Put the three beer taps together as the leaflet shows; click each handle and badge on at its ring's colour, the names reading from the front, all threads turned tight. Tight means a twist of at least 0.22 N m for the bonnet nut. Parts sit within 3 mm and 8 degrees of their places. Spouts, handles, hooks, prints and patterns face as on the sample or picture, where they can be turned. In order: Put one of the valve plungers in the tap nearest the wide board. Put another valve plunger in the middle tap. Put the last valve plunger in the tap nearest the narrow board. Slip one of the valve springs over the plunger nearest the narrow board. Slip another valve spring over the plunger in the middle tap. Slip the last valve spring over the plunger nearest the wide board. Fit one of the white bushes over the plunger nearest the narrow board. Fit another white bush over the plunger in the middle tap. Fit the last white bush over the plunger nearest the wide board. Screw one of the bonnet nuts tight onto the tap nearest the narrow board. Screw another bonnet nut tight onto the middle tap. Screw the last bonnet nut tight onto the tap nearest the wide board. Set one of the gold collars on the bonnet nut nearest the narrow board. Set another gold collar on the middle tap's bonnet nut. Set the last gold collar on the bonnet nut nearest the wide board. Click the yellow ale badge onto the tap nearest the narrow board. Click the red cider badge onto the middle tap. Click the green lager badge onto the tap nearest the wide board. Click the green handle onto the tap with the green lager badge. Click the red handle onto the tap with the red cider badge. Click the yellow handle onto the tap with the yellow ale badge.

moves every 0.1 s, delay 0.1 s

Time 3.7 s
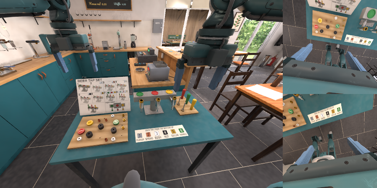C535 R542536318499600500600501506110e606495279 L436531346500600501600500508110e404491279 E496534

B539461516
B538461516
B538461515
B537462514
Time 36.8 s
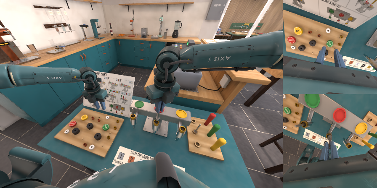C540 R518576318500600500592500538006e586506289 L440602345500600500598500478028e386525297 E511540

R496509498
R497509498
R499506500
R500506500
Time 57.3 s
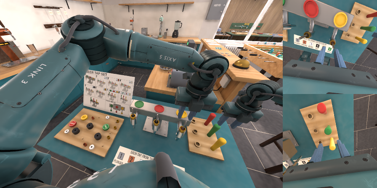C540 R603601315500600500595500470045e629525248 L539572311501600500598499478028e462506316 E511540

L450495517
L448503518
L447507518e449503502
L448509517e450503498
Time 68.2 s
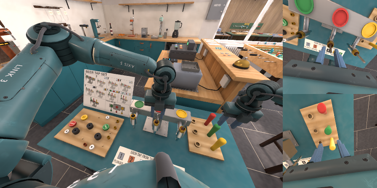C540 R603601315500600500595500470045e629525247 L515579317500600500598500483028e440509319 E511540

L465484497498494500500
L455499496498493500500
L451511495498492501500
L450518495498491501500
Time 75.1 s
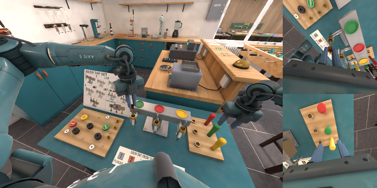C540 R603601315500600500595500470045e629525247 L488576326506599488588500547014e412519315 E511540

L500507500
hold
L500502500
hold
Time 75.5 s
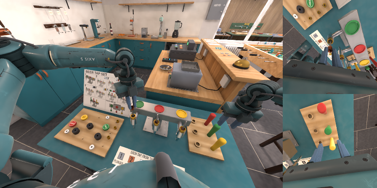C540 R603601315500600500595500470045e629525247 L488578326507599488588500547014e412520315 E511540

L500500500
L500501500
L500510500
L500521500
L500529500
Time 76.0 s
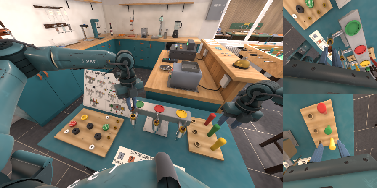C540 R603601315500600500595500470045e629525248 L488583326506599488588500547014e412522316 E511540

L500530499
L500523499
L500514500
L500507500
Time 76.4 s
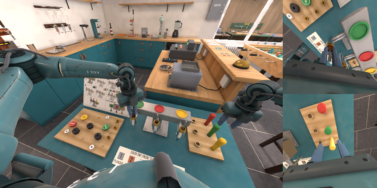C540 R603601315500600500595500470045e629525247 L488593326506599488588500547014e413526317 E511540

hold
hold
hold
L500499500500500500523
hold
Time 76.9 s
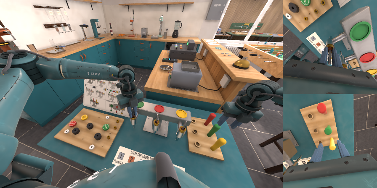C540 R603601315500600500595500470045e629525247 L488593326506599488588500547015e413527317 E511540

hold
hold
hold
hold
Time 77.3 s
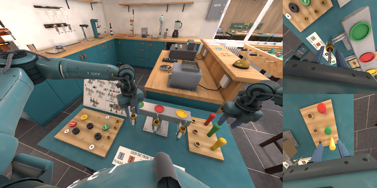C540 R603601315500600500595500470045e629525247 L488593326506599488588500547037e413527317 E511540

L500493500e500493499
L500480500
L498470502
L494465504501500500500
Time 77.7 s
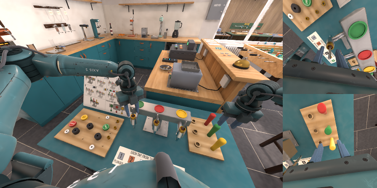C540 R603601315500600500595500470045e629525248 L488586327506599488588500547037e412523316 E511540

L485474509501500501500
L475490515501500501500
L465505520501500501500
L458515524502500501500e474508486
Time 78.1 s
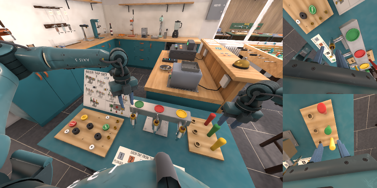C540 R603601315500600500595500470045e629525247 L478580332506599490588500547037e405522312 E511540

L454519526503500501500e475509485
L454520526503500502500e478511486
L454521527502500502500e479513486
L454521527502500501500e481511486
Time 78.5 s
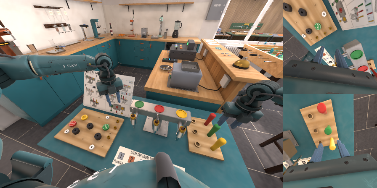C540 R603601315500600500595500470045e629525248 L461587342504600493588500547037e397525307 E511540

L455522526503500501500e485509488
L457524524503500502500
L465530520503500502500
L476540514
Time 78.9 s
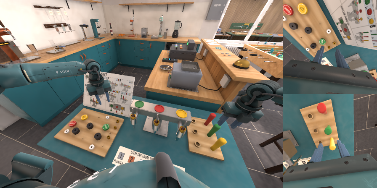C540 R603601315500600500595500470045e629525247 L440599354502600496588500547037e389531302 E511540

L487549508502500501500
L496554503503500501500
L499551500
L500541499e507512506
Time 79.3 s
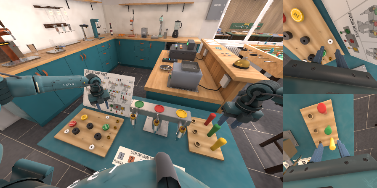C540 R603601315500600500595500470045e629525247 L437619356501600499588500547037e390537303 E511540

L501526500501500500500
L501511500
hold
hold
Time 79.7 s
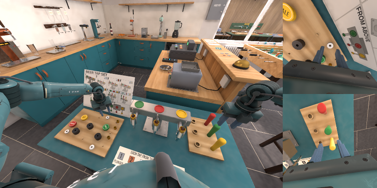C540 R603601315500600500595500470045e629526248 L437628356500600500588500547037e393541305 E511540

hold
L500500500
L500504500
L501511500
L501518501
L501521500
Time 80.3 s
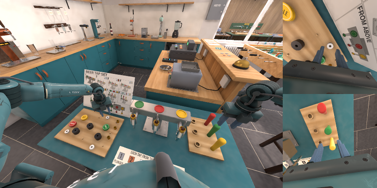C540 R603601315500600500595500470045e629526248 L437631356500600500588500547037e394543306 E511540

L500519500
L500515500
L500510500
hold
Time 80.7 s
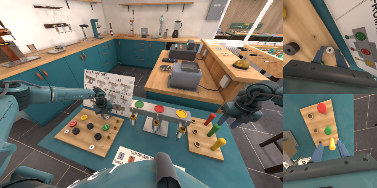C540 R603601315500600500595500470045e629526248 L437639356500600500588500547037e396546307 E511540

hold
L500500500500500501463
hold
L500500500500500500500
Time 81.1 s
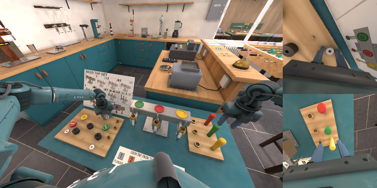C540 R603601315500600500595500470045e629526248 L437640356500600500588500547030e396546307 E511540

hold
hold
hold
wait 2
L500488500
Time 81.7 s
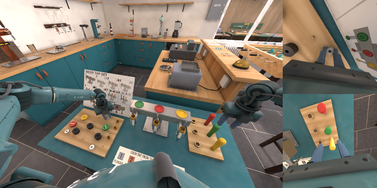C540 R603601315500600500595500470045e629526248 L437640356500600500588500547023e396546307 E511540

L500475500
L502461500
L503453499
L507447498e492478495
